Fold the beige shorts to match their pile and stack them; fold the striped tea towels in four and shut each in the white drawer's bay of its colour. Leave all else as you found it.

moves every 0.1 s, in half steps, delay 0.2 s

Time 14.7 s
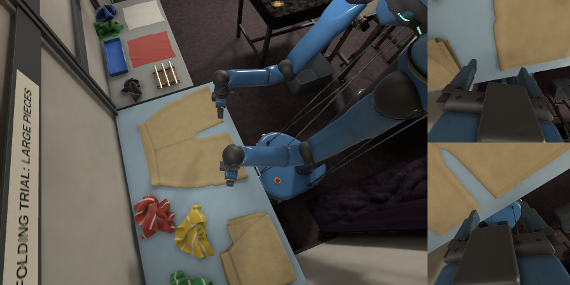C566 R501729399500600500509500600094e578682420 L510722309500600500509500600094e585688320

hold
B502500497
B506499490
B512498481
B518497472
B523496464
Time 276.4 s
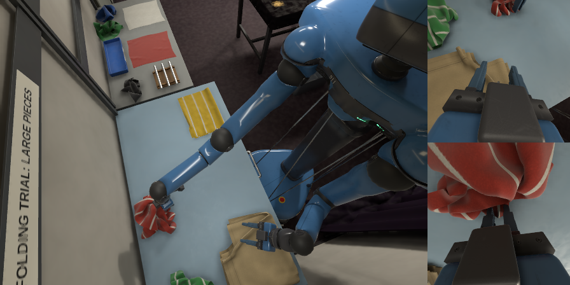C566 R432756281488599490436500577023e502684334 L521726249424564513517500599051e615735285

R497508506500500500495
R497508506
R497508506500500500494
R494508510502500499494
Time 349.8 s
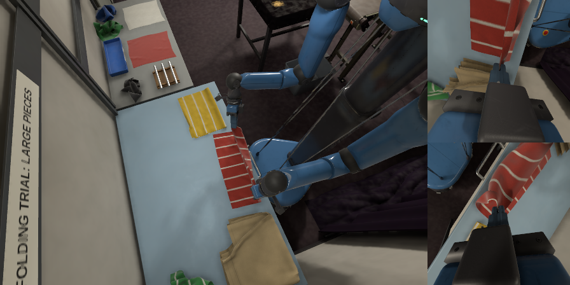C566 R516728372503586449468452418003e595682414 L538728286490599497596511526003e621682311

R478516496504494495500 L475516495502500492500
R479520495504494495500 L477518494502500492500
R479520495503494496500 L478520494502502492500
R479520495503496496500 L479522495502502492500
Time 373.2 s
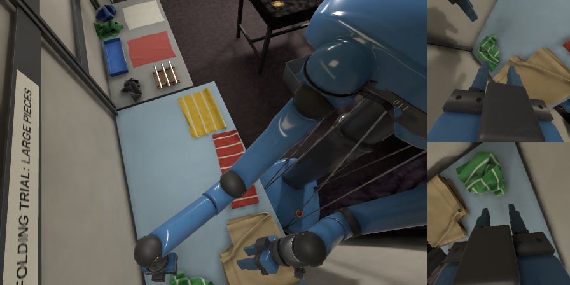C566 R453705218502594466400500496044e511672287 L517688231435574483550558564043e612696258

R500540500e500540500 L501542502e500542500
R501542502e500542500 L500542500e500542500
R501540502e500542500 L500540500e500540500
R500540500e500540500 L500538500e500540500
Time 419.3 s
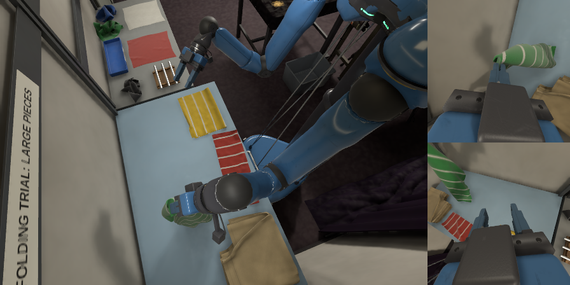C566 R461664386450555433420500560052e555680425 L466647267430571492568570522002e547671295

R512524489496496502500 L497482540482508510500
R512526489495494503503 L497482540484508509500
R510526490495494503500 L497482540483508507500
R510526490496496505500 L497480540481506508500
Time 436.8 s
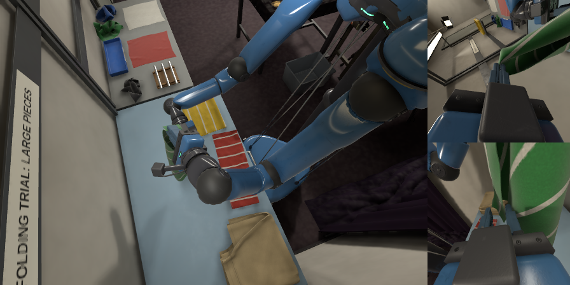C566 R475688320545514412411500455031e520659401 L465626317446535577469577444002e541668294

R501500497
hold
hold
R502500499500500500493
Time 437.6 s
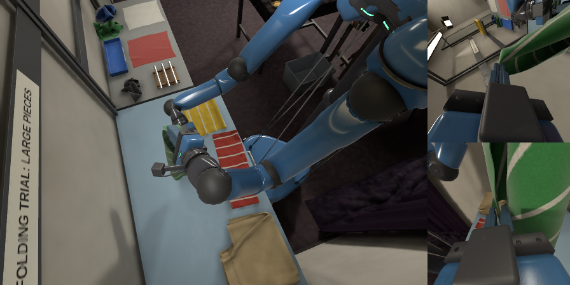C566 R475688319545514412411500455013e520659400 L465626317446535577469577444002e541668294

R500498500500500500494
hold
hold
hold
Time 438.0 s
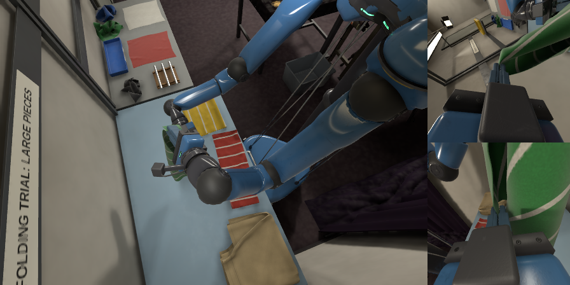C566 R475688319545514412411500455006e520659400 L465626317446535577469577444002e541668294

hold
hold
hold
hold
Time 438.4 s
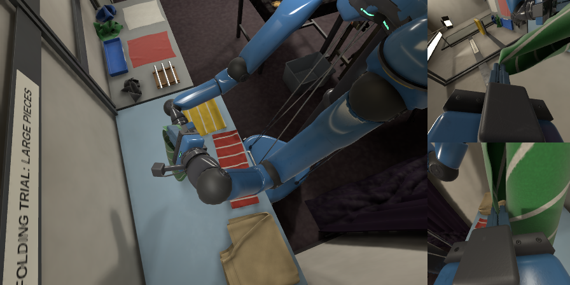C566 R475688319545514412411500455006e520659400 L465626317446535577469577444002e541668294

hold
hold
hold
hold
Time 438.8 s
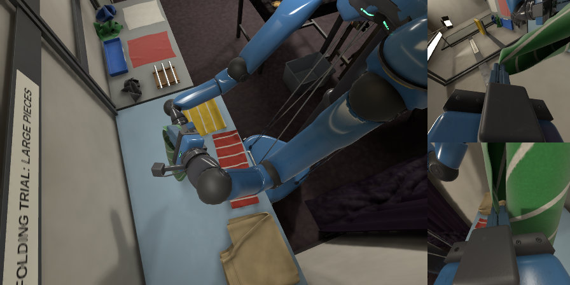C566 R475688319545514412411500455006e520659400 L465626317446535577469577444002e541668294

hold
hold
hold
hold
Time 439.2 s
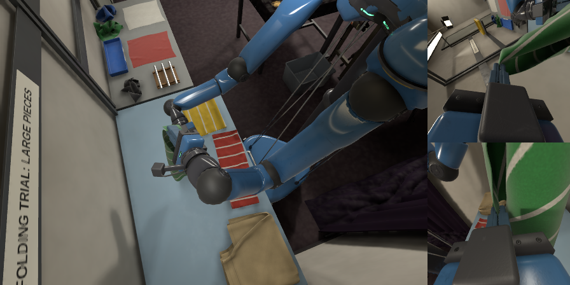C566 R475688319545514412411500455006e520659400 L465626317446535577469577444002e541668294

hold
hold
hold
hold
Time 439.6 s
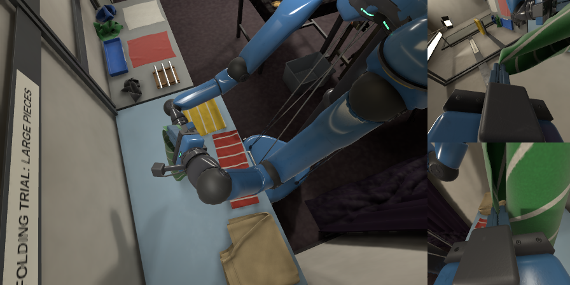C566 R475688319545514412411500455006e520659400 L465626317446535577469577444002e541668294

hold
hold
hold
hold
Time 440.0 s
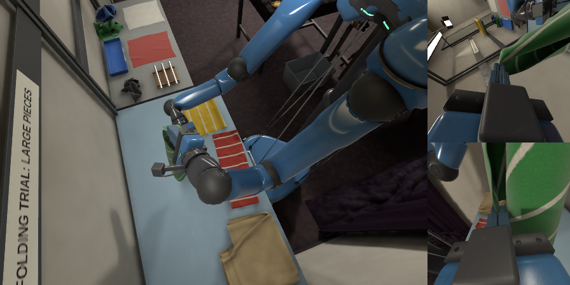C566 R475688319545514412411500455006e520659400 L465626317446535577469577444002e541668294

hold
hold
hold
hold
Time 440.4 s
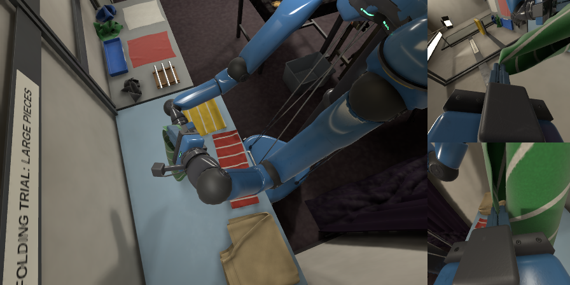C566 R475688319545514412411500455006e520659400 L465626317446535577469577444002e541668294

hold
hold
hold
hold
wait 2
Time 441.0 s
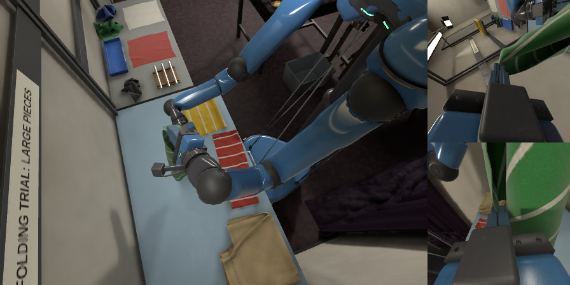C566 R475688319545514412411500455006e520659400 L465626317446535577469577444002e541668294

hold
hold
hold
hold
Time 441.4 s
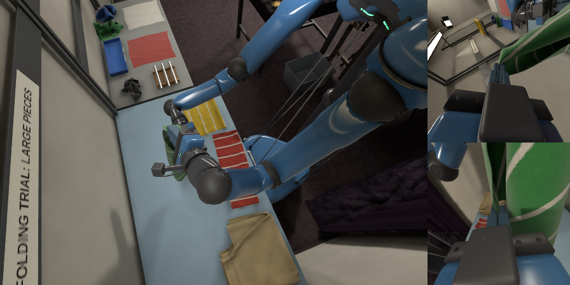C566 R475688319545514412411500455006e520659400 L465626317446535577469577444002e541668294

hold
hold
hold
hold
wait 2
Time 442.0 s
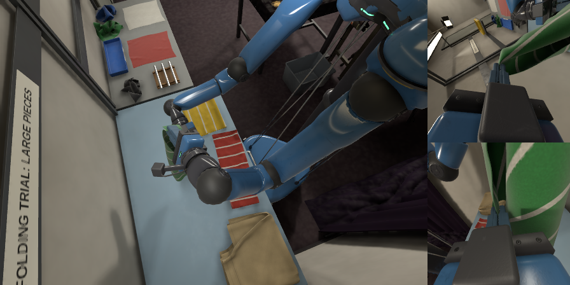C566 R475688319545514412411500455006e520659400 L465626317446535577469577444002e541668294

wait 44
R500500500500500500503
hold
hold
R501498502500500500495
hold
R502500499
R502500499
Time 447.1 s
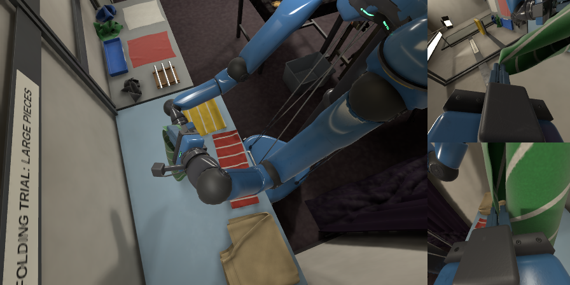C566 R475688319545514412411500455009e520658400 L465626317446535577469577444002e541668294

hold
hold
hold
hold
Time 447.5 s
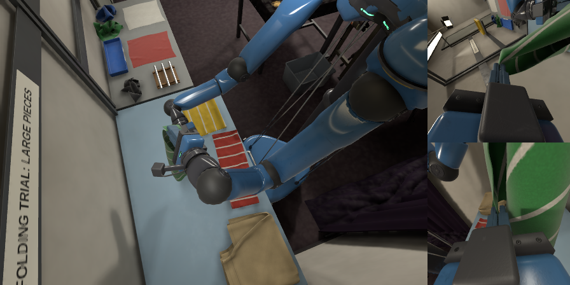C566 R475688319545514412411500455006e520659400 L465626317446535577469577444002e541668294

hold
hold
B500500506
B500501520
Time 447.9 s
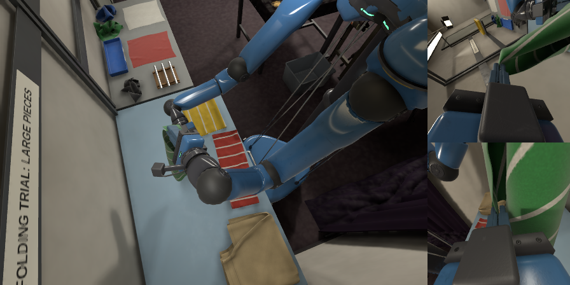C566 R475688319545514412411500455006e520659400 L465626317446535577469577444002e541668294

B499501537
B499502551
R504500495500500500500 B499502558
B499503557
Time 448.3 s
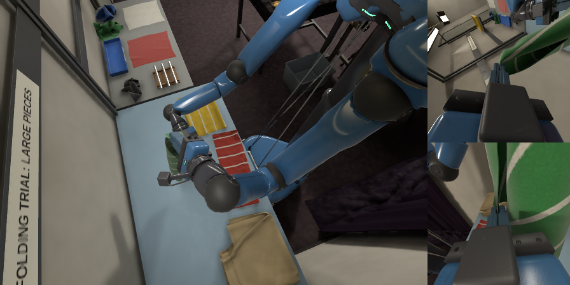C566 R479688312550514415414500449006e519659395 L468626309442535573473577442002e546668290

B498502549
B499501536
R498498505 B500500518
hold
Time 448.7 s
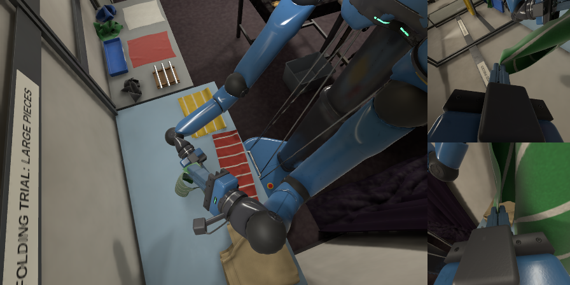C566 R492688290564514424424500436006e517659380 L482626285430534563483577439002e562668281

hold
hold
hold
hold
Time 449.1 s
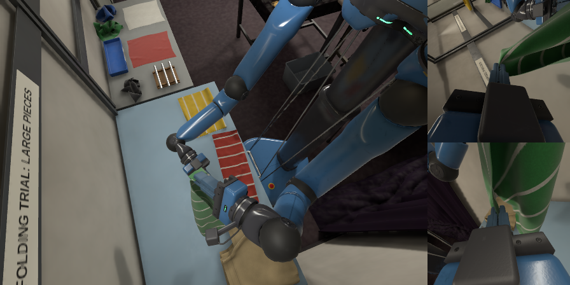C566 R494688287566513426426500433006e516659377 L485626282428535560485577438002e565668280

hold
hold
hold
hold
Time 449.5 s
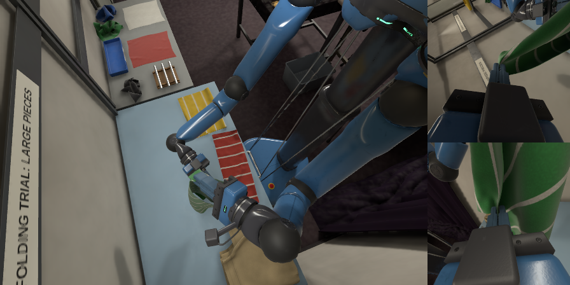C566 R494688286566514426426500433006e516659377 L485626282428535560485577438002e564668280

hold
hold
hold
hold
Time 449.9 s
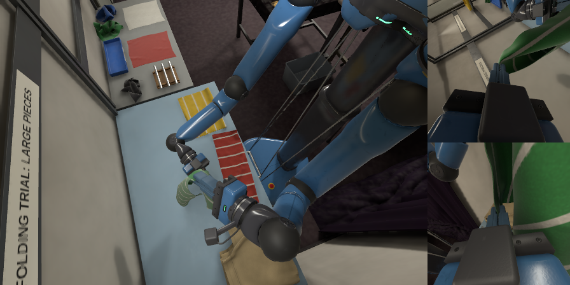C566 R494688287566514426426500433006e516659377 L484626282428535560485577438002e564668280

hold
hold
hold
hold
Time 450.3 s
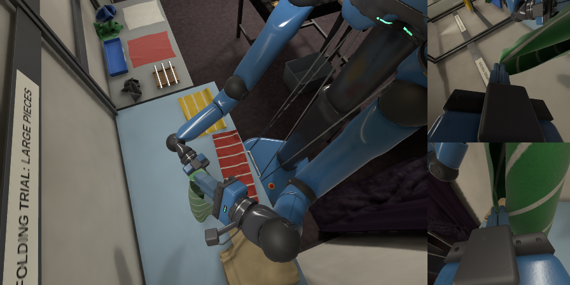C566 R494688287566514426426500433006e516659377 L485626282428535560485577438002e564668280

hold
hold
hold
hold
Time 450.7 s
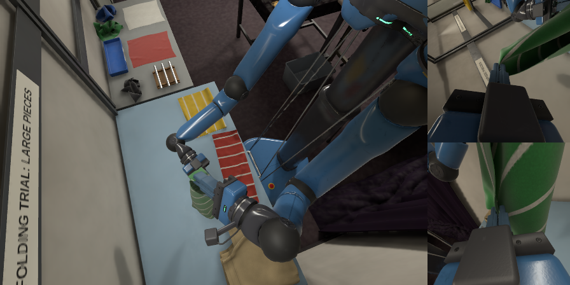C566 R494688287566514426426500433006e516659377 L485626282428535560485577438002e564668280

hold
hold
hold
hold
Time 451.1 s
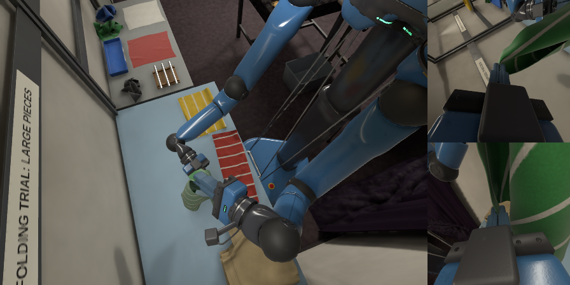C566 R494688287566514426426500433006e516658377 L485626282428535560485577438002e564668280

hold
hold
hold
hold
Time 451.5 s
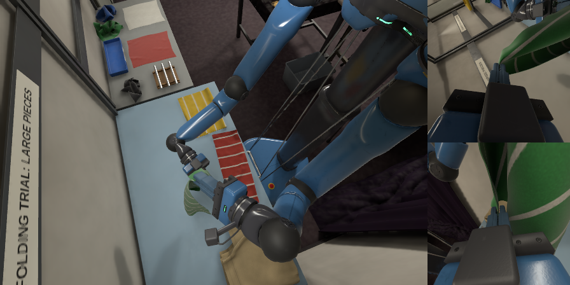C566 R494688287566514426426500433006e516659377 L485626282428535560485577438002e564668280

hold
hold
hold
hold
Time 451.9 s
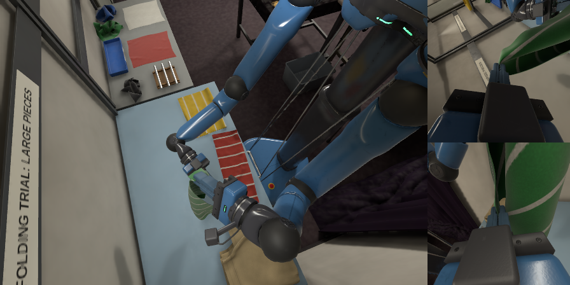C566 R494688287566514426426500433006e516659377 L485626282428535560485577438002e564668280

hold
hold
hold
hold
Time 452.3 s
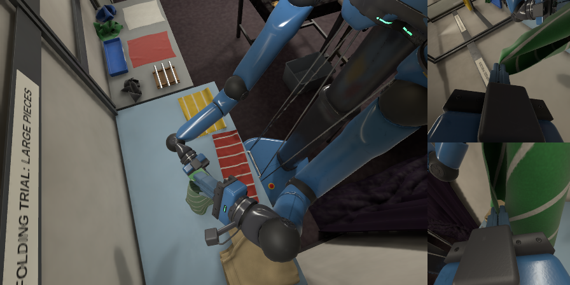C566 R494688287566514426426500433006e516658377 L485626282428535560485577438002e564668280

hold
hold
hold
hold
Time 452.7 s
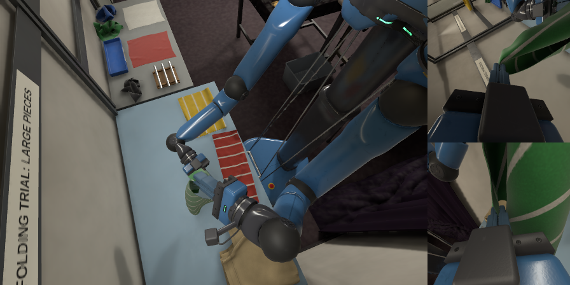C566 R494688287566514426426500433006e516659377 L485626282428535560485577438002e564668280

hold
hold
hold
hold
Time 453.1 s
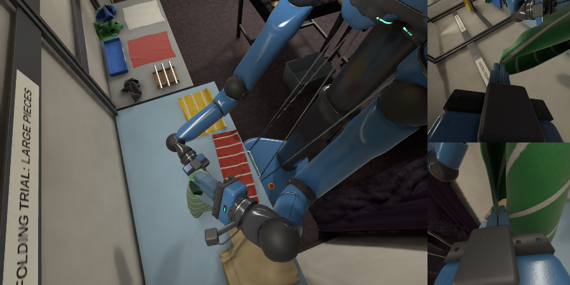C566 R494688287566514426426500433006e516659377 L485626282428535560485577438002e564668280

hold
hold
hold
hold
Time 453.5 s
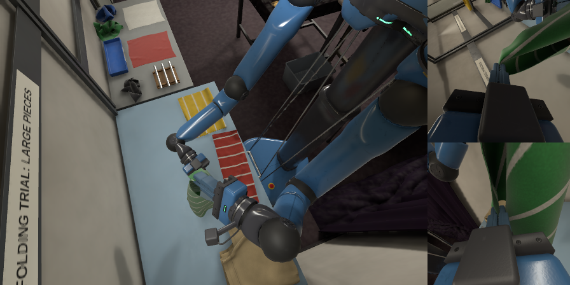C566 R494688287566514426426500433006e516659377 L485626282428535560485577438002e564668280

hold
hold
hold
hold
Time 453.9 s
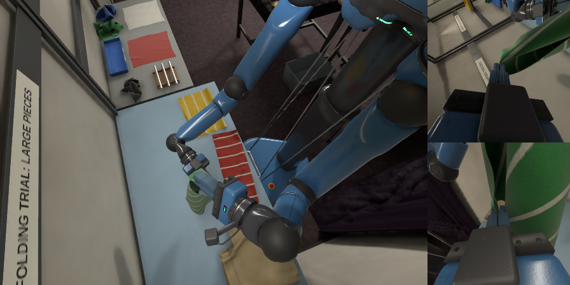C566 R494688287566514426426500433006e516659377 L485626282428535560485577438002e564668280

R499500503
R497498504501502502500 L498498501502498499500
R494498506502504504500 L497498499502496499500
R491498509501504506500 L496500500502496499500
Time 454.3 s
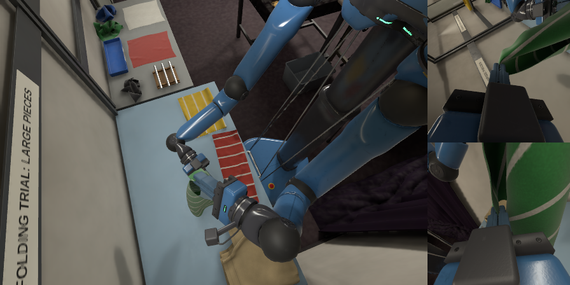C566 R494688287566514426426500433006e516659377 L485626282428535560485577438002e564668280

R489496513502506508500 L494500501504494498500
R488496516503508510500 L493500499505492497500
R485494519504508512500 L492500498505490497500
R481492519505510513500 L490498499507488496500
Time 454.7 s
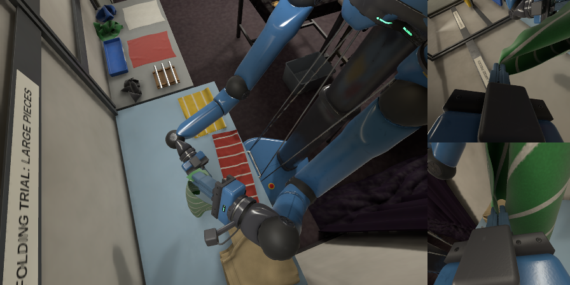C566 R492688289563518424423498436006e518661380 L483626282427534559488578439002e564668281

R478492523505512513500 L487498498507488496500
R476492527506512515500 L487500498508488498500
R474490528506512515500 L486500496510486497500
R474488528507512517500 L486498496509484495500
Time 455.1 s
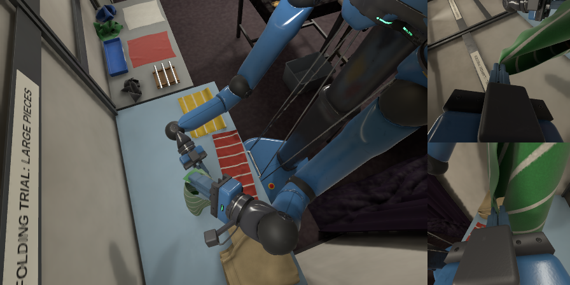C566 R488686293555526420419492442006e522666385 L481626281423533554495582442002e565668282

R471488530508514519500 L486498496509484495500
R470488532508514519500 L486500496509484495500
R470486532505514518500 L486500496509484495500
R470484532507514517500 L486502496509484495500
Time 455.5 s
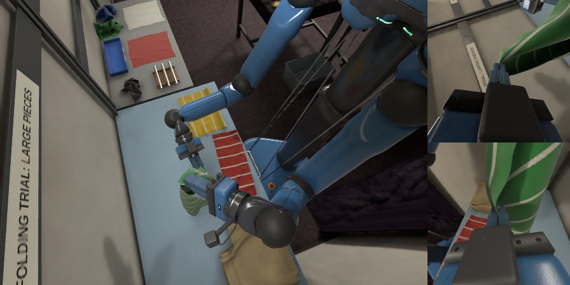C566 R482684300542537417415484450006e525669390 L478626280418532547504585448002e565669284

R470482532508514519500 L487504493509484495500
R469482535508514519500 L488506491511484494500
R467482536508514519500 L487508489512484496500
R467480536506514519500 L488510491510484497500
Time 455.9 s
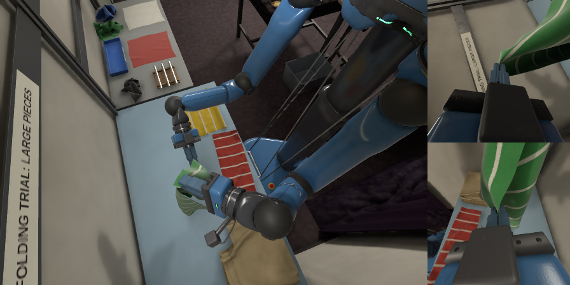C566 R475681307527546416413474458006e527671394 L475627279414532539513588455002e565670286

R467480536506514519500 L487510493509484495500
R468478533508514519500 L488510495509484495500
R467476531508516519500 L488512495509484495500
R469476531508516519500 L487512498511484494500
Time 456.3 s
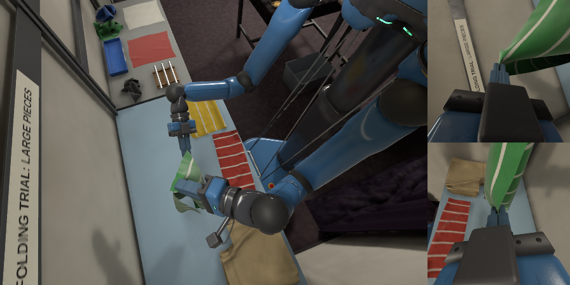C566 R467676315511553416414463466006e528673397 L472629277411532531521591464002e566671288

R468476529508514519500 L487512500511484494500
R468474529508514519500 L488514502509484495500
R470472528506514519500 L488516502509484495500
R469472526506514519500 L488516502509484495500
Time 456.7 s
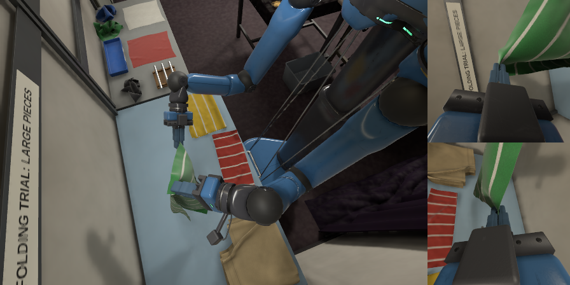C566 R460671322493559419416453473006e529673398 L469632276409534523528592474002e566672291

R469470526508514519500 L486518503509484495500
R470470525508516519500 L485518501512484496500
R469470523508516519500 L485518501512484496500
R470470521508514519500 L487518500509484495500
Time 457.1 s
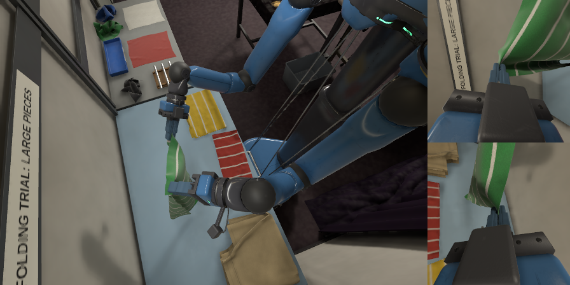C566 R452665328476560424421442479006e528673399 L466635277408536514534593485002e567673294

R470472521506514519500 L486518503509486495500
R472474520506514519500 L484516504509486495500
R474476519508514519500 L485512506509484495500
R474476519508514519500 L485510506509484495500
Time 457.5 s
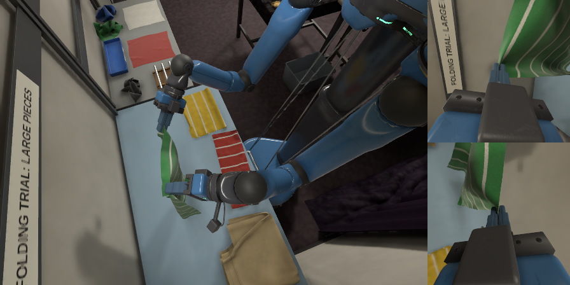C566 R446659333459560431428432484006e528673398 L462640277408538506538592496002e567674297

R476478518507514517500 L486510508509486495500
R476478515507514517500 L484510509509486495500
R478480514506512515500 L486510508507486496500
R480482513505510513500 L487510509507488496500
